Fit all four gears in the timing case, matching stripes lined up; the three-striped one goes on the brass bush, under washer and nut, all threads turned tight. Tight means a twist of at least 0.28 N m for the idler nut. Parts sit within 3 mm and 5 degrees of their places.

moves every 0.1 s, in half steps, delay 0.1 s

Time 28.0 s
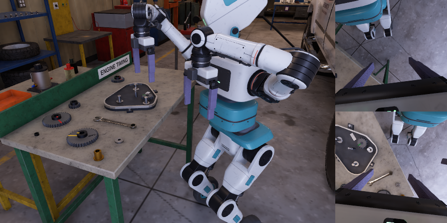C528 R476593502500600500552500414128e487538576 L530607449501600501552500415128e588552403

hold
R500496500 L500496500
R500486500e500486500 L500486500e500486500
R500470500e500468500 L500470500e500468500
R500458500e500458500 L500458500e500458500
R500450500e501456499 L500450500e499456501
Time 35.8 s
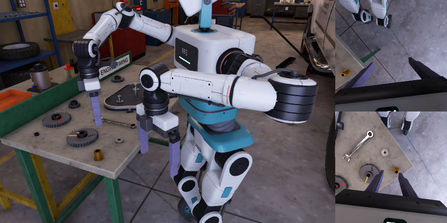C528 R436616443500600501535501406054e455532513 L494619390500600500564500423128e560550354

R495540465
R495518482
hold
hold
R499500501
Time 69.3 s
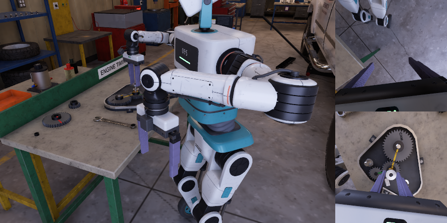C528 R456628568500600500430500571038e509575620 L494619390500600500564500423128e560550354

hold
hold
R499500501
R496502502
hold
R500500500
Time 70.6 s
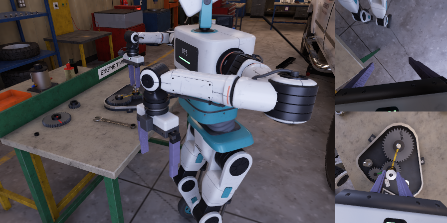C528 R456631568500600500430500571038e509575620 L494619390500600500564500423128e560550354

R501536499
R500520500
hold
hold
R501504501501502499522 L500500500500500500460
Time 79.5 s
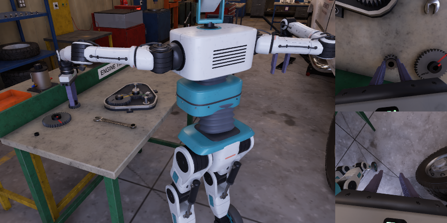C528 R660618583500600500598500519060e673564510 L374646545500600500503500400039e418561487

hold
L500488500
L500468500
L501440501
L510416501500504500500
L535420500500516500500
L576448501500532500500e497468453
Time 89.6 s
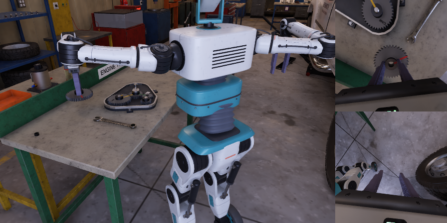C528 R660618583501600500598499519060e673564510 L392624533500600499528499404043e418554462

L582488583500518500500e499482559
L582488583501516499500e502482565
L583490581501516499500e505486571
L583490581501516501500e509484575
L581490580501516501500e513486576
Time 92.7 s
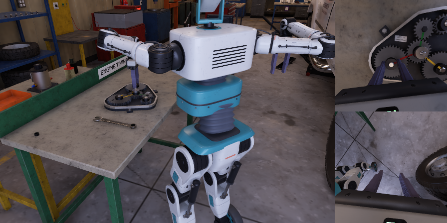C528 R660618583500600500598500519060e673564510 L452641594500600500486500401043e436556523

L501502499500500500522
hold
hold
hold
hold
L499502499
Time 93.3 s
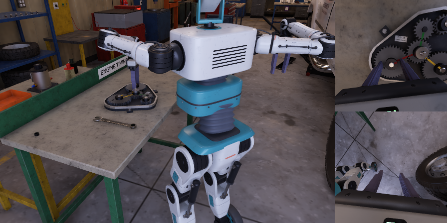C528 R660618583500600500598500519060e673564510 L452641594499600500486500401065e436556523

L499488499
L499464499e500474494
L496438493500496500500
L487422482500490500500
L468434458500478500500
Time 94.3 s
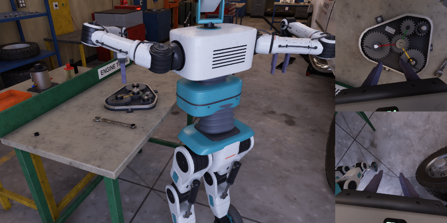C528 R660618583500600500598500519060e673564510 L436625575500600500523500403065e424547501

L427504409500452500500e478506407
L425504407499452499500
L425506407499450499500
L425506407499450501500
L428504407499452501500
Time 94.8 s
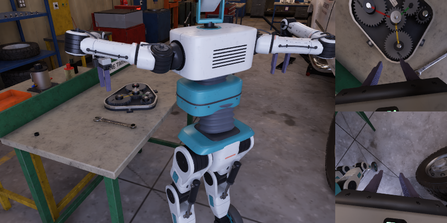C528 R660618583500600500598500519060e673564510 L416627549500600501565500424065e418550474

L428504407499452501500
L425506407497450500500
L425506407499450499500
L427504409500452500500
L427504409499452501500
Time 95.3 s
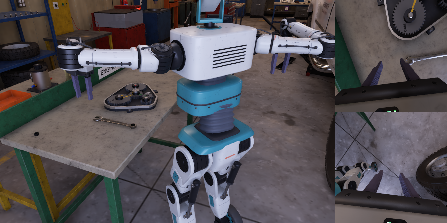C528 R660618583500600500598500519060e673564510 L395628524501600500593500462065e419557453

L427504409499452501500
L425506407499452501500
L427506406499450501500
L428504407499450501500
L428504410499452501500
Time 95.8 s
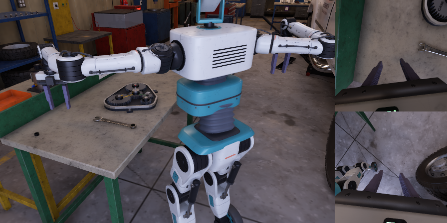C528 R660618583500600500598500519060e673564510 L374630498500600500600500509065e423562441

L430506411499454501500
L437506424499460501500
L453502445499470501500
L472500468500482503500
L487500488
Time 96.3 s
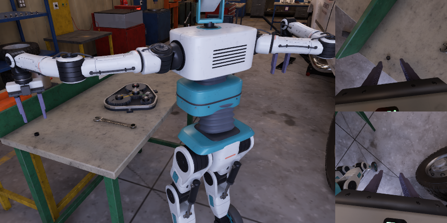C528 R660618583500600500598500519060e673564510 L357631477501600500588499547065e423562442

hold
hold
hold
hold
L500522503499500499482
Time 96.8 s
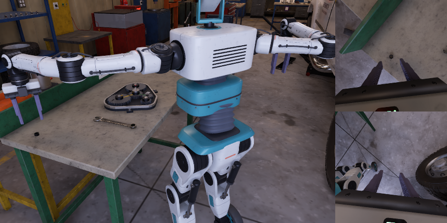C528 R660618583500600500598500519060e673564510 L355631475499600500587500550065e423562442

L499546504500500497500
L497562506
L497566506
L500558503
L500542500
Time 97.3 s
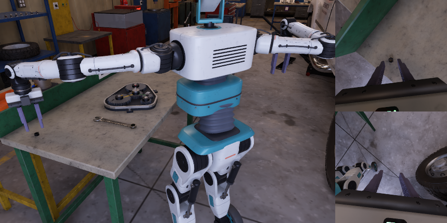C528 R660618583500600500598500519060e673564510 L355644476501600500587499550047e421563445

L500522500
L500506500500502500500
hold
hold
L499500501500500500460
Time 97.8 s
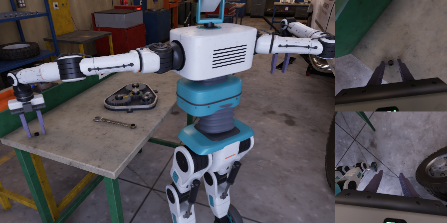C528 R660618583500600500598500519060e673564510 L355649476501600500587499549047e421564447

L500500500500500500460
L500500500500500500460
hold
L500500500500500500460
hold
L500496500
L500478500
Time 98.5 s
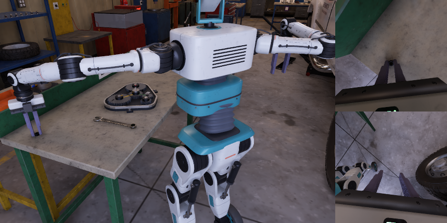C528 R660618583500600500598500519060e673564510 L355649476501600500587500549018e421564447

L500454500
L500428500
L504414504500496500500
L528422526500486500500
L551442548499474499500
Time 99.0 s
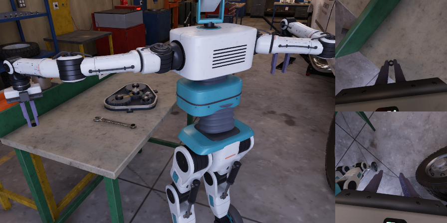C528 R660618583500600500598500519060e673564510 L355635477500600501586499550018e422562443

L571468567499466499500
L584490580500460500500
L589500584501456499500
L590504585503456497500
L592504587503456497500
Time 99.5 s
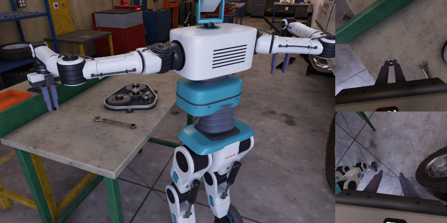C528 R660618583500600500598500519060e673564510 L375626495499600499565501576018e424563439

L590502585501456499500
L590502585501456499500
L590502585501456499500
L590502585500456497500
Re501500501 L590502582500456497500e482470560
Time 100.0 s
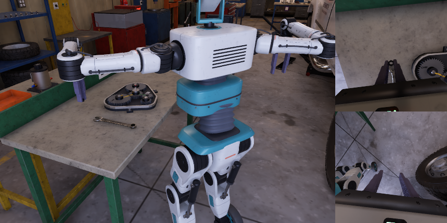C528 R660618583500600500598500519060e673564510 L400627518499600500529501596018e421561446

L589500584501456499500e485464563
L589500584503456500500e486474573
L590502582501456499500e490482584
L589500584501456499500e495474592
L589500584501456499500
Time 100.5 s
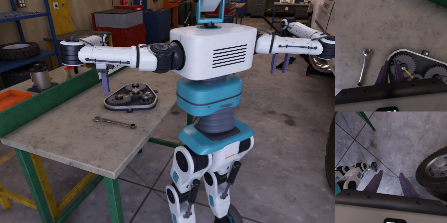C528 R660618583500600500598500519060e673564510 L425627540500600499488501599018e417554466

L589500584501456499500
L586502581501456499500
L580500576501458499500
L567500560501468499500
L548500543501478499500
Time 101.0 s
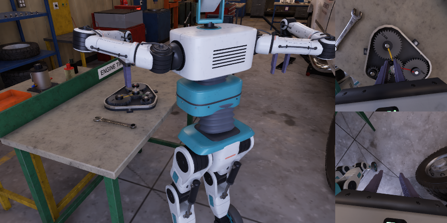C528 R660618583500600500598500519060e673565510 L449627562500600499449501586018e421549494

L523500522501488499500
hold
hold
hold
hold
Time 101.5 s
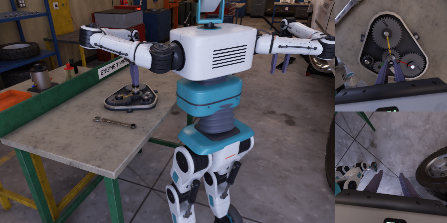C528 R660618583500600500598500519060e673565510 L456627568501600500440501580018e424549501

hold
L499514499501500501500
L499530499e500504503
L500532500
L500524503
L501514501
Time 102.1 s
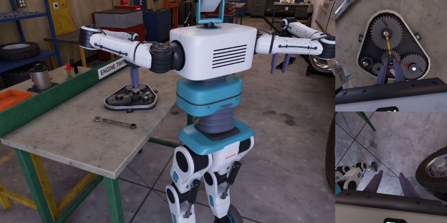C528 R660618583500600500598500519060e673564510 L455632568500600500440500580018e423550502

L501504501
hold
hold
L500502503501548501500
L499502501501596501500
L500502500501612501500
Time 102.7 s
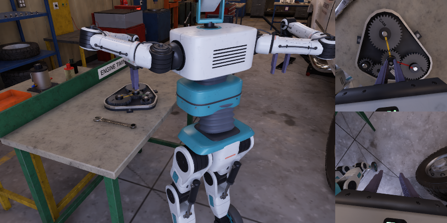C528 R660618583500600500598500519060e673564510 L455633568500600500453500588018e423551502

L500502500501612501500
L500502500501614501500e500502500
L500502500501614501500
L500502500501614501500
L500502500500614503500
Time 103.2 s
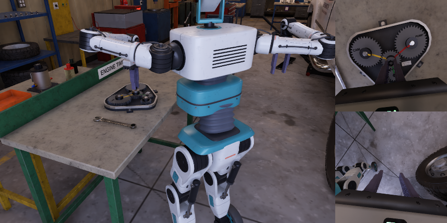C528 R660618583500600500598500519060e673564510 L455634568500600501554499584018e423552501

L500502500500614503500
L499502499499612501500e500502500
L499502499499612501500
L499502499500612503500
L497502500500612503500
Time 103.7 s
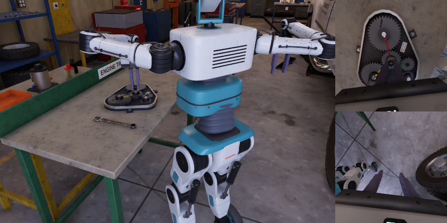C528 R660618583500600500598500519060e673565510 L455634568500600501600500492018e423554501

L497502500500614503500e502502504
L497502500500614503500
L497502500500612503500
L497502500500612503500
L497502500500612503500e500498500
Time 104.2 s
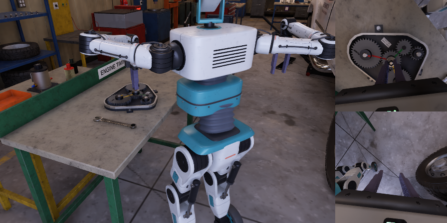C528 R660618583500600500598500519060e673564510 L455634568501600501540500408018e422555501

L497502500500612503500
L496502502502612504500
L497502503502614504500
L497502503500614503500
L497502503500612503500e500498500
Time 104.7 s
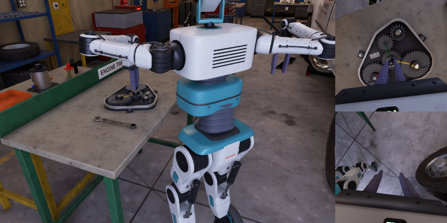C528 R660618583500600500598500519060e673564510 L455634568500600500438501422018e422556501

L499502501500612503500
L499502501500612503500
L499502501501604501500
L499502501501566501500
hold
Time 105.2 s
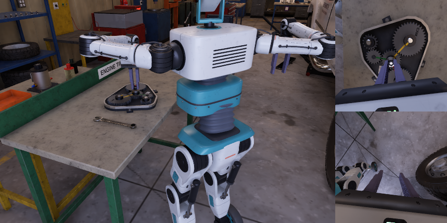C528 R660618583500600500598500519060e673564510 L455634568501600500401501515018e422557501

hold
hold
L499502501501500501514
hold
hold
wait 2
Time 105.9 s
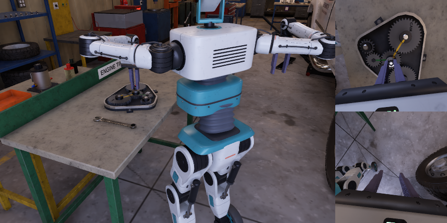C528 R660618583500600500598500519060e673564510 L455634568500600501403500525018e422557501

hold
L501498501500472500500
L500498500500426500500e501490501
L500500500500396500500
L500500500501388499500
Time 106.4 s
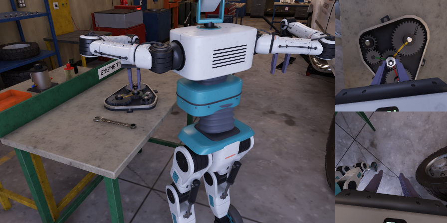C528 R660618583500600500598500519060e673564510 L455634568500600501400500499032e422557501

L500500500500386497500
L500500500500386497500e501492501
L500500500501386499500
L500498500501386499500
L500498500501386499500
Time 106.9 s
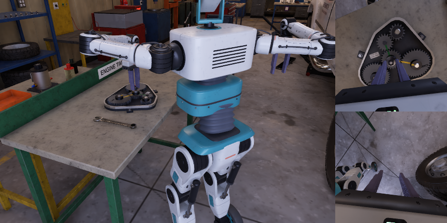C528 R660618583500600500598500519060e673565510 L455634568500600501454501411032e422555501

L500500500500386497500
L500500500500386497500e501492501
L500500500500386500500
L500500500500386500500
L501500499501386499500
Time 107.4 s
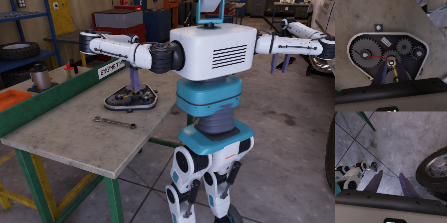C528 R660618583500600500598500519060e673565510 L455634568500600501558501418032e423554501

L500500500501386499500
L500500500501386499500e501492501
L500500500501386499500
L500498500501386499500
L500500500500386497500
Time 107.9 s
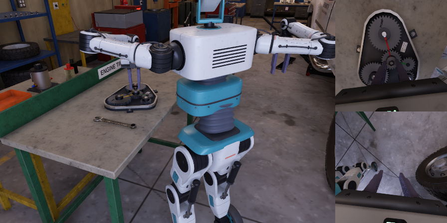C528 R660618583500600500598500519060e673564510 L455634568500600501599500514032e423554501

L500500500500386497500e501494501
L500500500500386500500
L500498500500386500500
L500500500501386499500e503490503
L500500500501386499500
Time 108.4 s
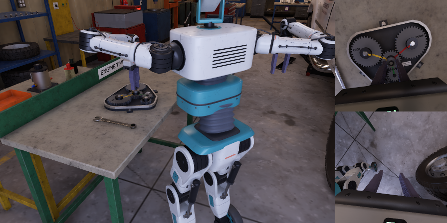C528 R660618583500600500598500519060e673564510 L455634568500600501534500594032e423553501

L501500501499414499500
L500500500499460499500
L500500500500490500500
hold
hold
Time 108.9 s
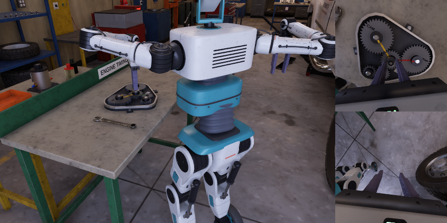C528 R660618583500600500598500519060e673564510 L455634568500600500473500596032e423551501

L500500500500500500468
hold
hold
hold
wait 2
L499500501500526500500
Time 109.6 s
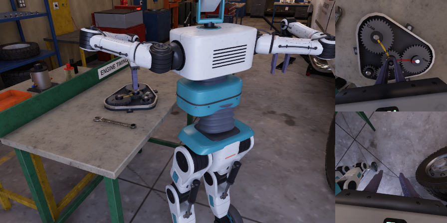C528 R660618583500600500598500519060e673564510 L455634568500600500473500596018e423551501

L499500501500572500500
L499500501501604501500
L499500501500614503500
L499500501500614503500e500500500
L499500501501614501500
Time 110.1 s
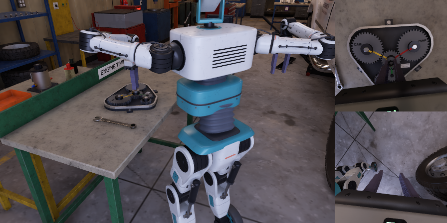C528 R660618583500600500598500519060e673564510 L455634568500600500540500591018e423553501

L499500501500614503500
L499500501500614503500
L499500501500614503500e500500500
L497500500500614503500
L497500500500614503500
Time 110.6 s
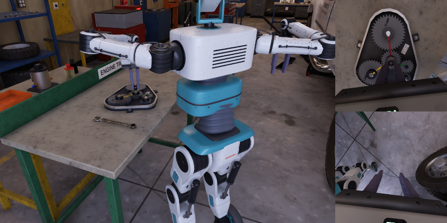C528 R660618583500600500598500519060e673564510 L455634568500600501600500507018e423554501

L497500500500614503500
L497500500500616503500
L497500500500616503500e500500500
L497500500500614503500
L497500500500614503500
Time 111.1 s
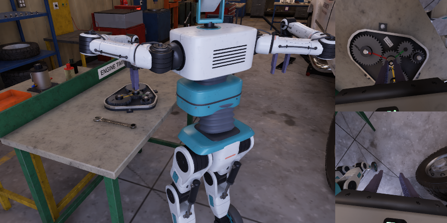C528 R660618583500600500598500519060e673564510 L455634568501600501551500414018e422555501

L497500500500614503500
L497500500500614503500e500500500
L497500500500614503500
L497500500500614503500
L499500501500614503500e500498500
